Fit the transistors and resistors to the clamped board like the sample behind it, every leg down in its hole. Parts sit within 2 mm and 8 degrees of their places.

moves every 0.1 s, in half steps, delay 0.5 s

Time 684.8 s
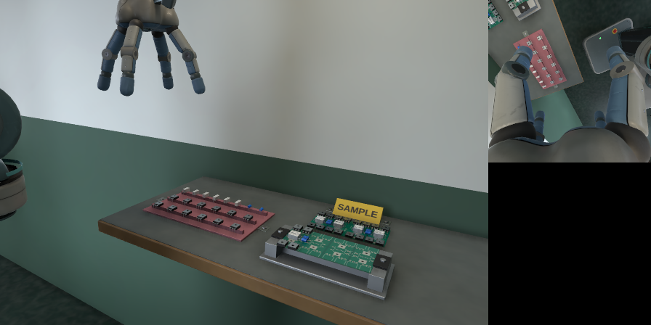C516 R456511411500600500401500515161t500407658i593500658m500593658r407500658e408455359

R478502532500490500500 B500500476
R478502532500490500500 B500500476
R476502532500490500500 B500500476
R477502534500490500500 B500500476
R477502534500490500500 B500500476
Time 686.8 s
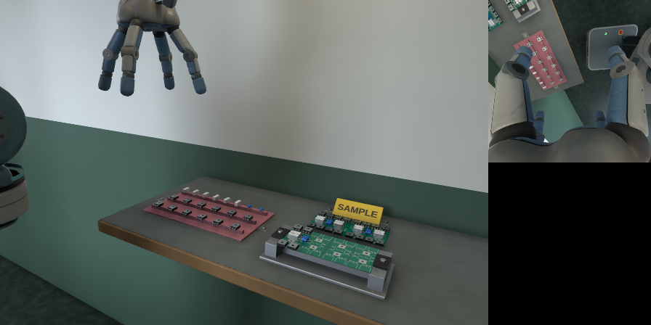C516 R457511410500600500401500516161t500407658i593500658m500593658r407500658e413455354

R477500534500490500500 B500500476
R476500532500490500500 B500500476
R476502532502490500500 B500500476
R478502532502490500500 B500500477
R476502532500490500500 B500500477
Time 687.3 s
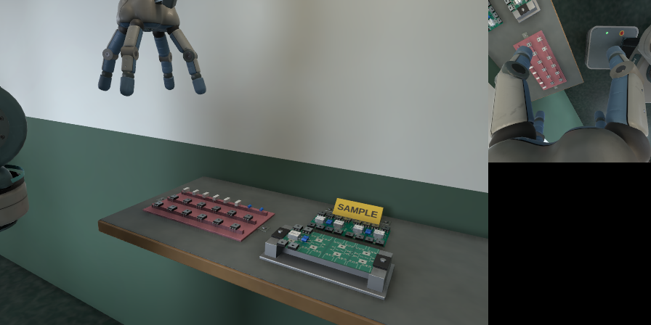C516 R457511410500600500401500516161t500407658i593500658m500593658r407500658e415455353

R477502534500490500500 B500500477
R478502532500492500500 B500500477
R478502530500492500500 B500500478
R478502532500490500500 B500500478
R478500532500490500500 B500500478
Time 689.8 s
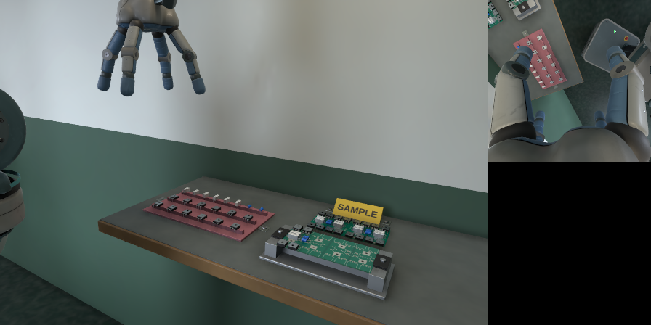C516 R456511411500600500401500514161t500407658i593500658m500593658r407500658e419455350

R487500519500494500500e495500512 B500500488
R487498517500494500500e499498510 B500500489
R489500515500496500500e499500508 B500500489
R489500515500496500500e499500508 B500500490
R489500515500496500500e499500508 B500500491
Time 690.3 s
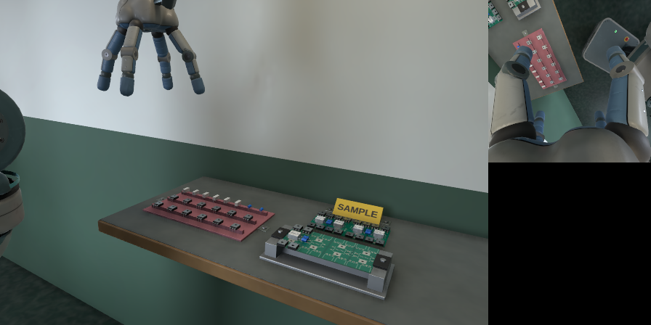C516 R456511411500600500401500514161t500407658i593500658m500593658r407500658e419455350

R489498513500496500500e499500508 B500500492
R491500513500496500500e499500508 B500500492
R493500511500496500500e499500508 B500500492
R493500511500496500500e499500508 B500500493
R493500511e498500506 B500500494
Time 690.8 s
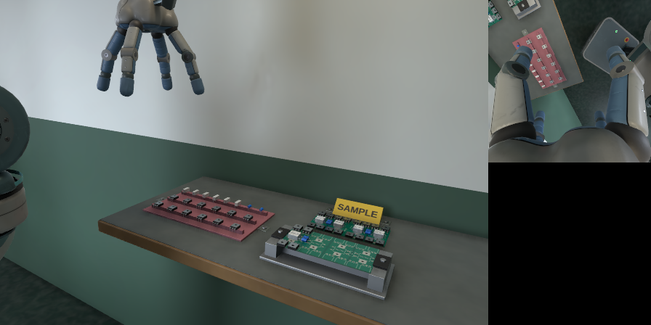C516 R455511412500600500401500514161t500407658i593500658m500593658r407500658e418455351

R493500511502498500500e500500506 B500500495
R493500509502496500500e498500504 B500500495
R495500506 B500500496
R495502506500498500500 B500500497
R496502506 B500500498
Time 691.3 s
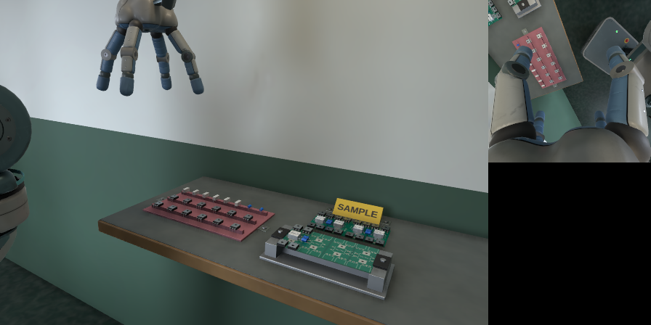C516 R455511412500600500401500513161t500407658i593500658m500593658r407500658e418455351

R496500504 B500500498
R496500502500498500500
R496500504
R491500511500496500500
R487500511e491500509 B503500500
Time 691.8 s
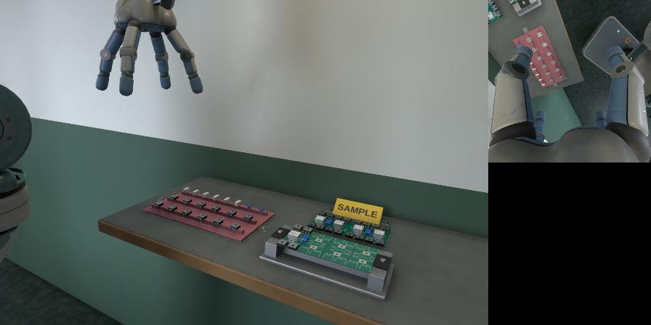C516 R455511413500600500401500513161t500407658i593500658m500593658r407500658e418455351

R484500503e488500503 B506500500
R486502499e490500497 B508500500
R482500497e491500493 B509500500
R476500498e493500491 B511500501
R474500498e493500489 B513500501
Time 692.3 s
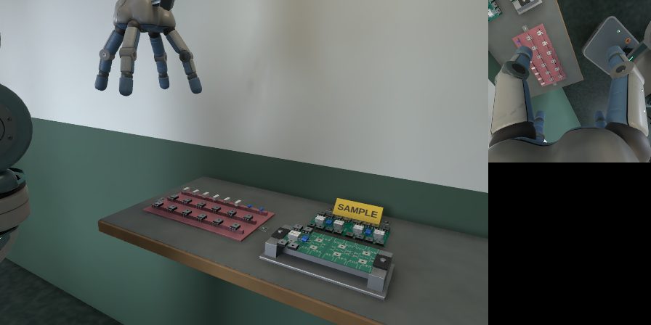C516 R454511414500600500401500511161t500407658i593500658m500593658r407500658e418455352

R472502498e495500488 B514500501
R470504498e497500486 B514500500
R470504498e499500484 B515500500
R470502496e501500486 B515500500
R472502498e503500488 B514500500
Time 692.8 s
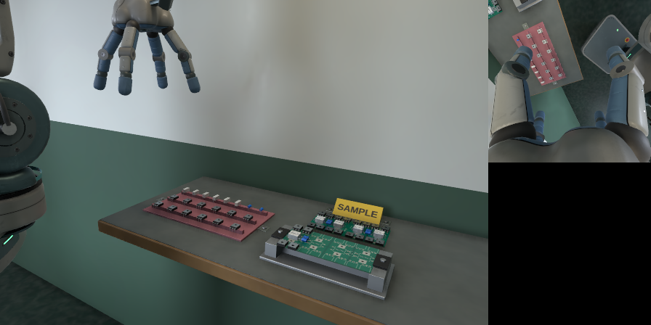C516 R453511415500600500401500511161t500407658i593500658m500593658r407500658e420455351

R474502498e503500488 B513500500
R476504498e503500490 B512500501
R480504500e503500492 B510500501
R482504499e504498494 B508500500
R486502499e504498496 B506500500
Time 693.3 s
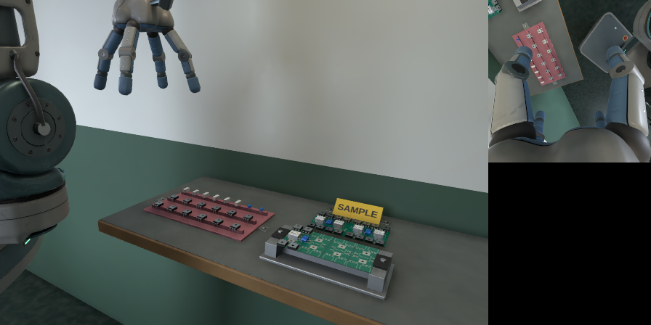C516 R453511415500600500401500511161t500407658i593500658m500593658r407500658e427455348

R492502499e502500496 B504500500
Re502500498
hold
hold
R500500500
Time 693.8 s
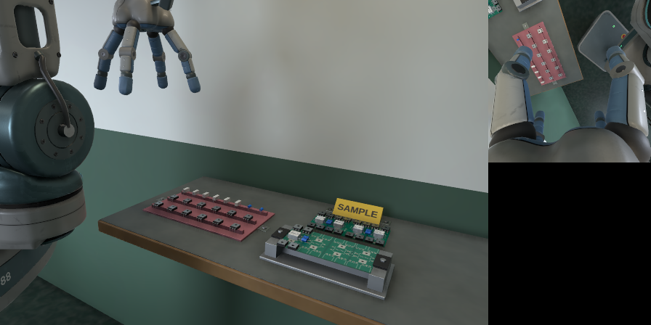C516 R453511415500600500401500510161t500407658i593500658m500593658r407500658e434455346

Ri505500498r495500498
Ri515500493r485500493
Ri525500485r475500485
hold
Ri514500490r486500490
Ri510500492r490500492
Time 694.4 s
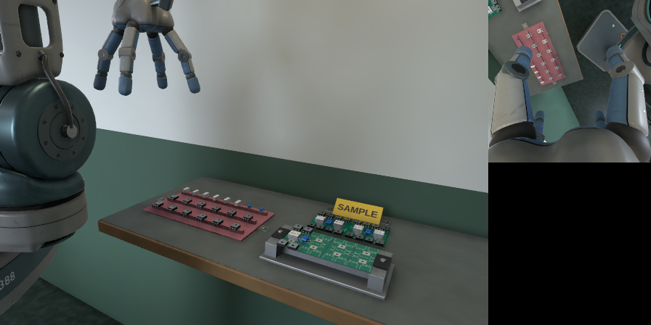C516 R453511415500600500401500510161t500407658i593500658m500593658r407500658e436455346

hold
hold
hold
R500506504500506500500
R499520512500522502500
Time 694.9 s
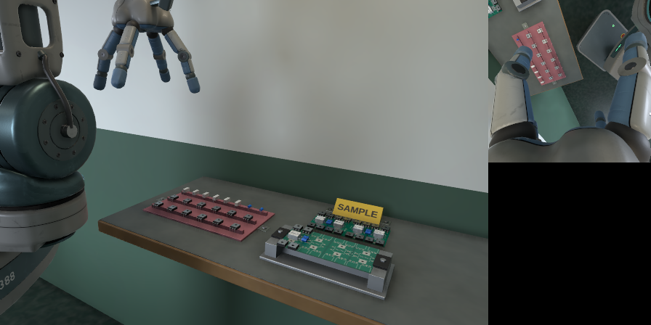C516 R453511415500600500401500510161t500407658i618500644m500593658r382500644e436455346

R498540524502544504500
R499558534502564506500
R501572536502578506500
R505582536500586504500
R506582530500588502500e497500534
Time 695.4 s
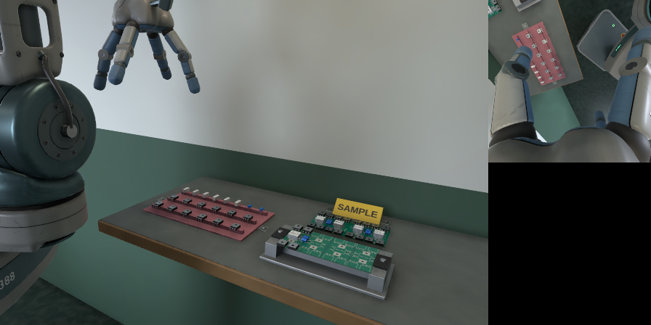C516 R453512415500600500401500512161t500407658i624500639m500593658r376500639e436455346

R508576523500584500500e494500531
R507564515502572498500e496500524
R509548507502552498500
R506528502502530498500
R502512500500512500500
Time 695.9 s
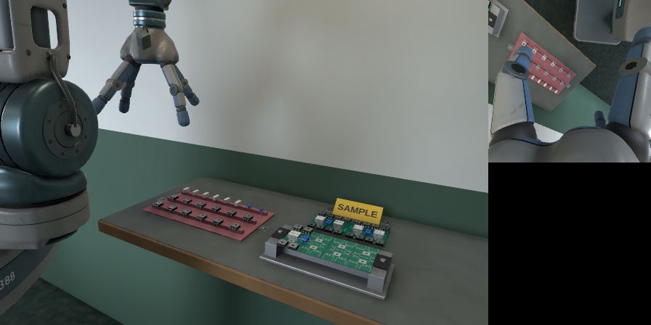C516 R453528423496600502425496566161t500407658i624500638m500593658r376500638e437455353

R500500500500502500500
hold
hold
R501504510500510500500t500506500m500494500
R502510522500524500500t500512500m500488500
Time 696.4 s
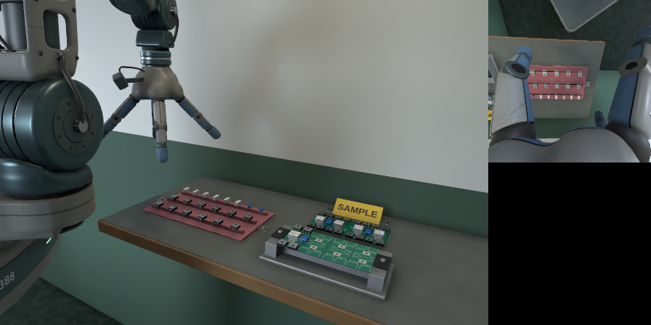C516 R455543427499600504473496596161t500407658i624500638m500593658r376500638e436455359

R501518536502538500500t500511500m500489500
R500526546502548500500t500511499m500489499
R503540558502560500500t500511500m500489500
R503552564504566500500t500511500m500489500
R503556558504556500500t500512500m500488500
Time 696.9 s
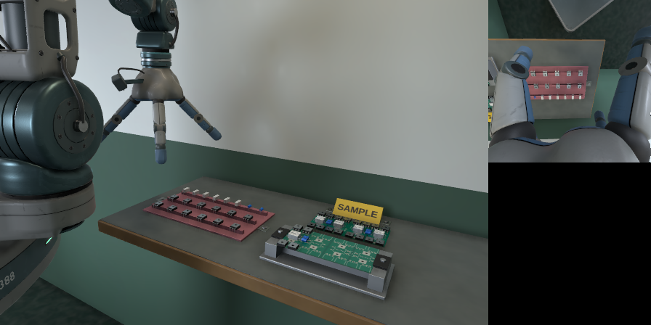C516 R455544428499600504477496597161t500408658i624500638m500592658r376500638e437455360

R502556546502544500500t500511500m500489500
R501554534502530498500t500512500m500489500
R500550524502520498500t500512500m500489500
R499544514502512500500t500512500m500489500
R501538510502508500500t500512500m500488500
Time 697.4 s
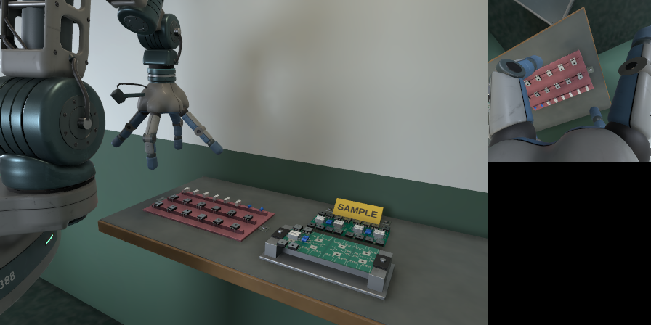C516 R456552441501600505525495597127t500428658i624500638m500574658r376500638e438457375

R500532506t500512500m500488500
R500526504t500512500m500488500
R502522502t500512500m500487500
R500518500t500513500m500487500
R500514500t500513500m500487500
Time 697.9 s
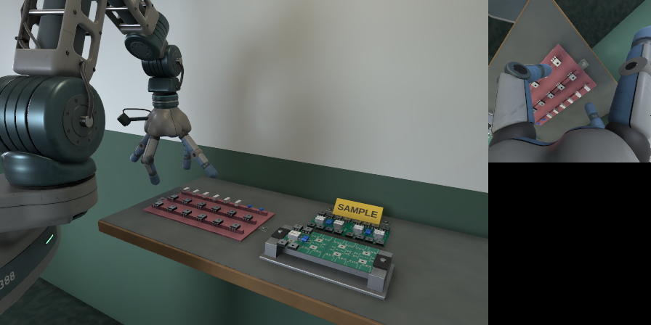C516 R456566450503600505550494587092t500446658i624500638m500557658r376500638e439460389

R500510500t500512500m500487500
R500510500t500506500m500487500
R500508500t500503499m500496499
Rt500504499i498500502m500496498r502500502
Rt500502499i500500499m500497499r500500499
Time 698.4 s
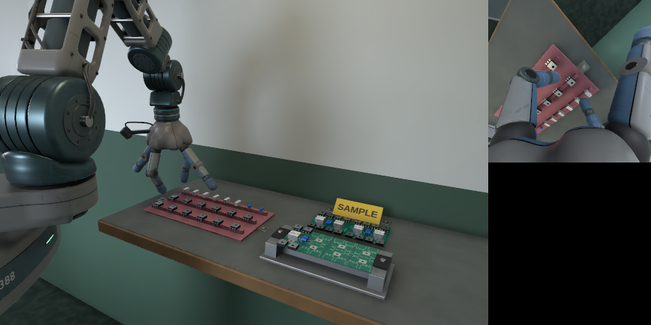C516 R456574451504600506551493586055t500466658i624500638m500539658r376500638e440462393

Rt500502499i498500501m500495499r502500501
Ri498500502r502500502
R500502500t500502501i501500499m500498501r499500499
R502508500t500499500i501500499m500499500r499500499
R502514500t500501500i498500501m500499500r502500501
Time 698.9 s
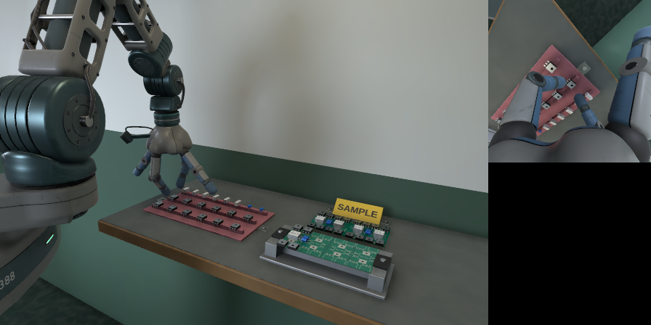C516 R456576451504600506551493586029t500477657i623500639m500526657r377500639e441463395

R502514500t500504501i501500499m500496501r499500499
R500514500t500503501m500497501
R500512500t500503501m500496501
R500508500t500503499i499500501m500496498r501500501
Rt500501500i501500500m500499500r499500500
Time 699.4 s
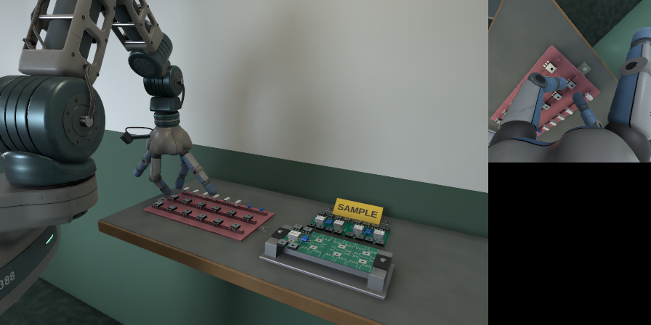C516 R456576451504600506551493586022t500480657i623500639m500521657r377500639e441463395

hold
Rt500505500m500496501
hold
Rt500505500m500494500
Rt500505500m500500499
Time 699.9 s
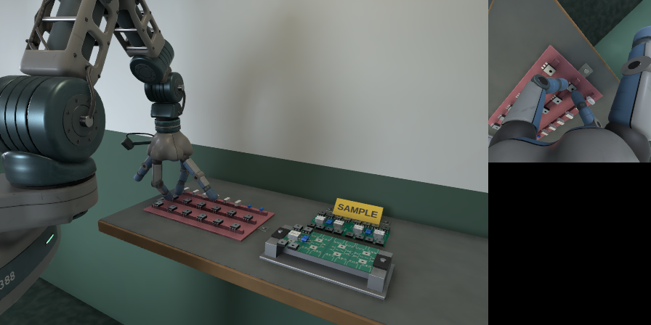C516 R457580451504600506551493586014t500484658i624500638m500517657r376500638e441465397

Rt500505500
Rt500502499i499500501m500495498r501500501
Rt500500499i497500503r503500503
Ri496500503r504500503
Rt500501499i496500503m500495498r504500503
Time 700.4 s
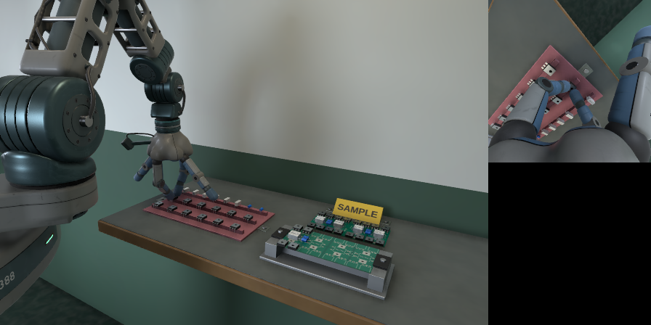C516 R457580451504600506551493586005t500489658i624500638m500513658r376500638e441465397

Ri496500503r504500503
Ri495500504r505500504
hold
hold
R500500500
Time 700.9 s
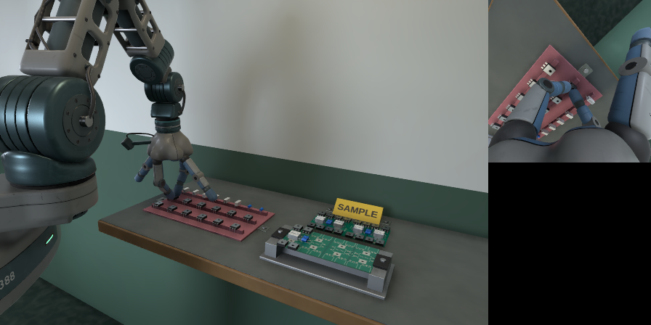C516 R457580451504600506551493586002t500490657i621500641m500511658r379500641e441465397

R500498500
R500496500
R500488500
R502480498500502500500i499500501r501500501
R507468493500508500500
R517458485500516500500
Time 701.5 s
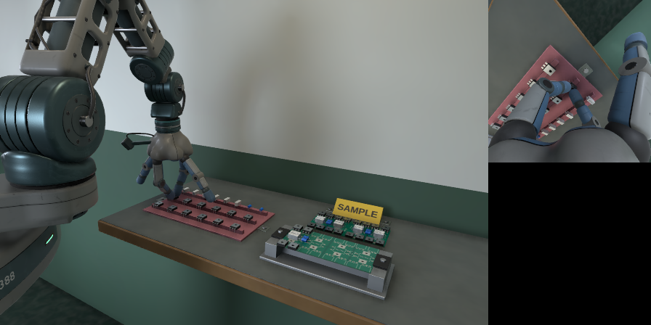C516 R457580451504600506551493586002t500490657i616500645m500511657r384500645e441465397

R534458469500526500500
R551464456500538500500
R568476442500552500500
R577488434500564500500
R581496429500572500500
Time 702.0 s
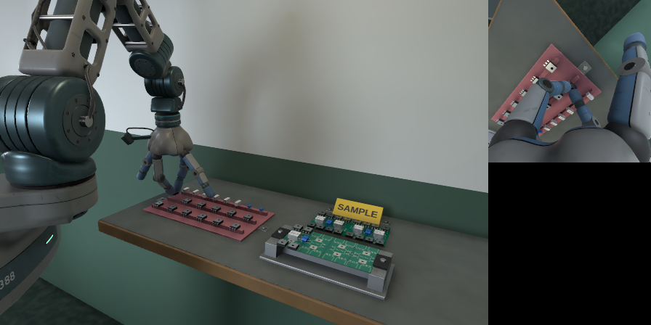C516 R457575451504600506553493584002t500490657i615500645m500511657r385500646e441463394

R581498431500576500500
R579500431498582500500
R579502431498586500500
R577500434500586500500
R577500434500586500500
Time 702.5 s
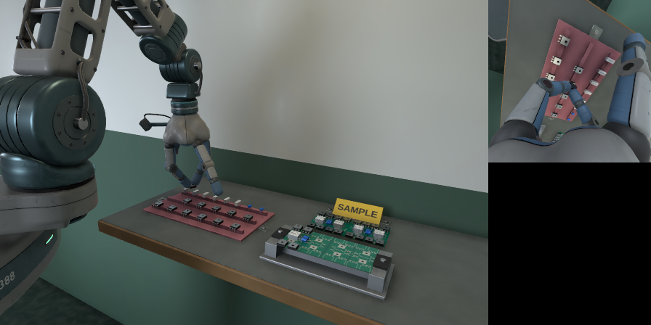C516 R472568438506600504582493557002t500490657i615500646m500511657r385500646e444460382

R575500436500586498500
R575500436500588498500
R575500436500588500500
R577500434500588500500
R579500433498586498500
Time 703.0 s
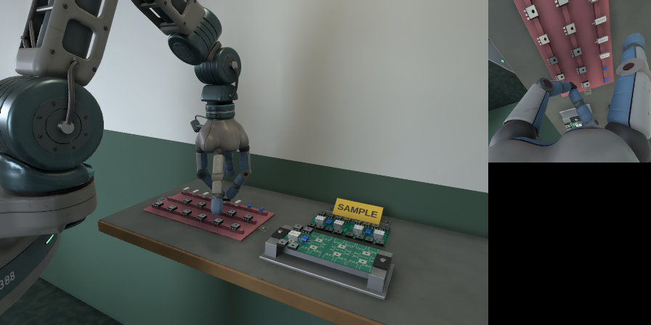C516 R493567419507600499598493484002t500490657i615500646m500511657r385500646e451460376

R579500431498586498500
R581500431500582498500
R581500431500578498500
R581500431500572500500
R577500432500566500500
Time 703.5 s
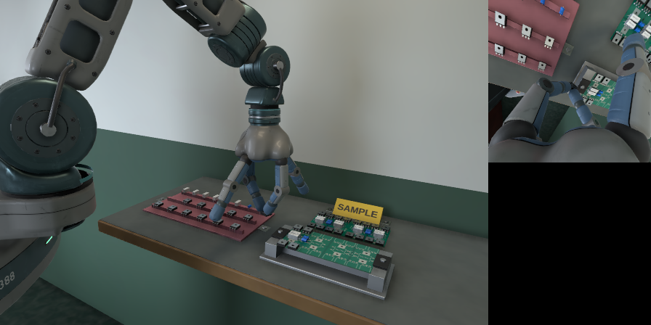C516 R513567402503600495555494417002t500490657i615500646m500511657r385500646e460462373

R569504438500554498500
R558506449500540498500
R545510462500528498500
R534514471500520498500
R519516482
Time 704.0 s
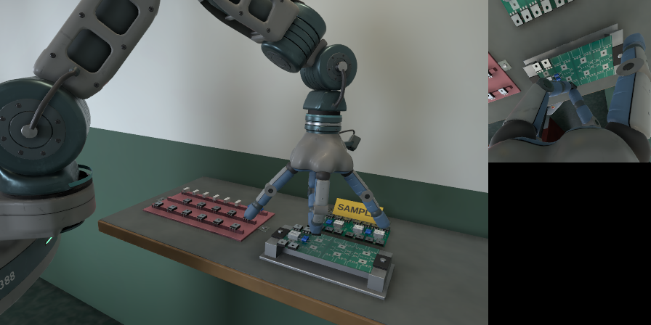C516 R535567383498600493484493402002t500490657i615500646m500511657r385500646e474469369

R507514493
R502508500
R500502500500500500500
hold
hold
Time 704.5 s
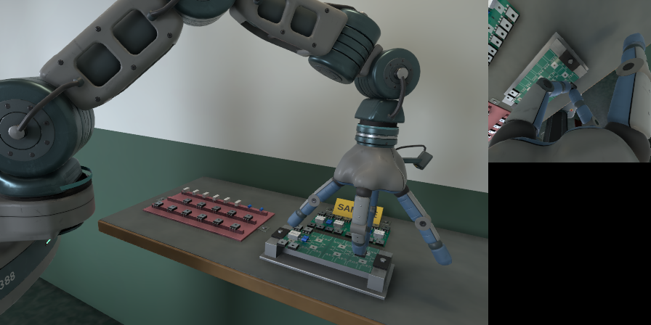C516 R549570371496600494450493414002t500490657i615500646m500511657r385500646e485478364

R500506500
R500510500
R500510498
R500508498
R500506500
R500506500
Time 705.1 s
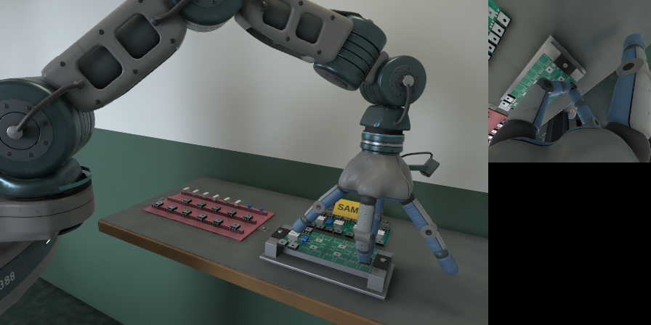C516 R550572370496600494449493414002t500490657i615500646m500511657r385500646e486480363

hold
hold
R500500500
hold
hold
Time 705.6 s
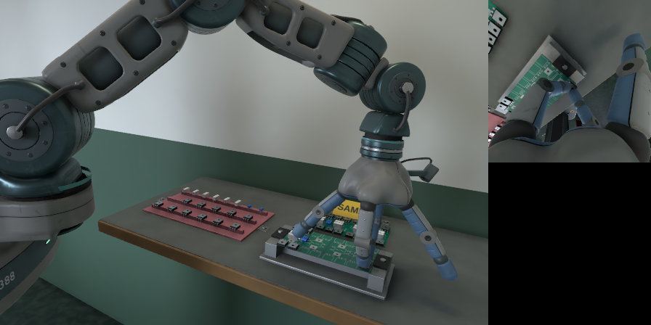C516 R550574369496600494449493414002t500490657i615500646m500511657r385500646e487480363

R500502500
hold
R500502500t500500499i502500498m500498499r498500498
Rt500497500i506500495m500502500r494500495
Rt500495500i509500493m500505500r491500493
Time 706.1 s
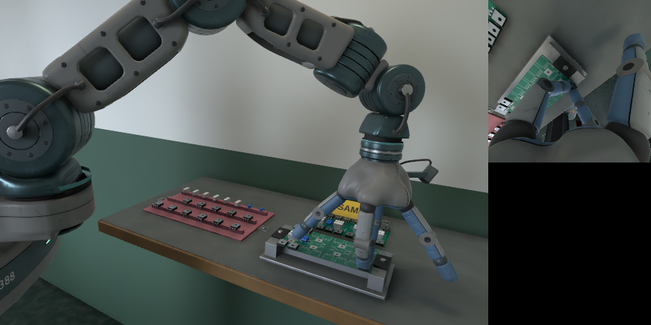C516 R550574369496600494449493414002t500490657i615500646m500511657r385500646e487481363

Rt500495500
Rt500497500
hold
hold
R500498500
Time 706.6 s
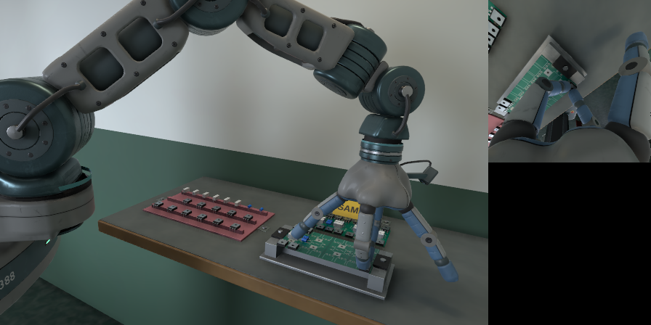C516 R550575369496600494449493414004t500488657i618500643m500511657r382500643e487481363

R500492500
R498486500
R489476507500496500500
R475472516500490500500t500493500m500506500
R456474532500478500500m500507500
R439482543500464500500
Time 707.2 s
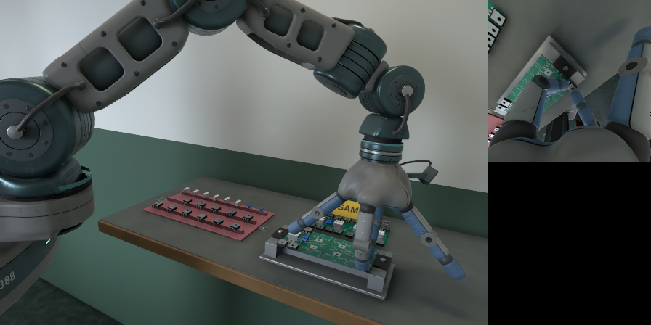C516 R550575369496600494449493414012t500484657i624500638m500516657r376500638e487481363

R426488552500450500500e445456512
R416494559500438500500e441458511
R412498559500428502500
R410498559500422502500
R411500561500418502500
